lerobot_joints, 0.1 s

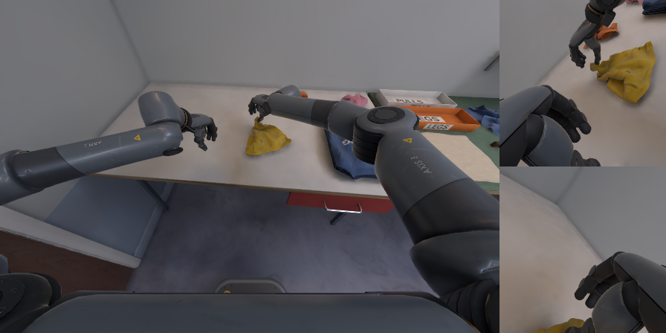R joints 82 28 -92 50 98 -18 3, 810 -29 879, 23 17 -96, 78 56 29, 34, tips 17 21 123, 26 72 125, 6 72 124, -15 72 121. L joints 49 75 -55 129 50 -59 53, 559 146 947, 5 -2 -100, -94 34 -5, 31, tips 17 -23 123, 26 -71 125, 6 -71 125, -15 -71 121. Torso joints 609. Base. Head 0 52. Camera 126 0 1357, 62 0 -78, 0 -100 0
{"right_j1.pos": 82.0, "right_j2.pos": 27.9, "right_j3.pos": -92.4, "right_j4.pos": 50.1, "right_j5.pos": 97.7, "right_j6.pos": -17.6, "right_j7.pos": 3.2, "right_grip.pos": 36, "right_thumb_x.pos": 17.1, "right_thumb_y.pos": 20.9, "right_thumb_z.pos": 123.3, "right_index_x.pos": 25.8, "right_index_y.pos": 71.8, "right_index_z.pos": 124.6, "right_middle_x.pos": 5.6, "right_middle_y.pos": 72.0, "right_middle_z.pos": 124.5, "right_ring_x.pos": -14.8, "right_ring_y.pos": 72.1, "right_ring_z.pos": 120.9, "left_j1.pos": 49.4, "left_j2.pos": 74.7, "left_j3.pos": -55.3, "left_j4.pos": 128.7, "left_j5.pos": 49.7, "left_j6.pos": -58.9, "left_j7.pos": 53.2, "left_grip.pos": 33, "left_thumb_x.pos": 16.9, "left_thumb_y.pos": -22.9, "left_thumb_z.pos": 123.5, "left_index_x.pos": 25.7, "left_index_y.pos": -70.8, "left_index_z.pos": 124.7, "left_middle_x.pos": 5.6, "left_middle_y.pos": -70.7, "left_middle_z.pos": 124.7, "left_ring_x.pos": -14.8, "left_ring_y.pos": -71.5, "left_ring_z.pos": 120.9, "t1.pos": 609.1, "forward.pos": 0.0, "left.pos": 0.0, "turn_left.pos": 0.0, "pan.pos": 0.1, "tilt.pos": 51.6}

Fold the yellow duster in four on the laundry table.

{"right_j1.pos": 87.2, "right_j2.pos": 33.9, "right_j3.pos": -99.8, "right_j4.pos": 59.3, "right_j5.pos": 93.2, "right_j6.pos": -16.9, "right_j7.pos": 16.2, "right_grip.pos": 36, "right_thumb_x.pos": 17.2, "right_thumb_y.pos": 20.5, "right_thumb_z.pos": 123.2, "right_index_x.pos": 25.9, "right_index_y.pos": 71.5, "right_index_z.pos": 124.5, "right_middle_x.pos": 5.6, "right_middle_y.pos": 72.1, "right_middle_z.pos": 124.4, "right_ring_x.pos": -14.7, "right_ring_y.pos": 72.1, "right_ring_z.pos": 120.8, "left_j1.pos": 49.5, "left_j2.pos": 74.6, "left_j3.pos": -55.3, "left_j4.pos": 128.7, "left_j5.pos": 49.7, "left_j6.pos": -59.0, "left_j7.pos": 53.2, "left_grip.pos": 33, "left_thumb_x.pos": 16.9, "left_thumb_y.pos": -22.0, "left_thumb_z.pos": 123.7, "left_index_x.pos": 25.6, "left_index_y.pos": -71.2, "left_index_z.pos": 125.1, "left_middle_x.pos": 5.6, "left_middle_y.pos": -70.8, "left_middle_z.pos": 124.9, "left_ring_x.pos": -14.9, "left_ring_y.pos": -72.1, "left_ring_z.pos": 120.8, "t1.pos": 609.1, "forward.pos": 0.0, "left.pos": 0.0, "turn_left.pos": 0.0, "pan.pos": 0.3, "tilt.pos": 51.6}
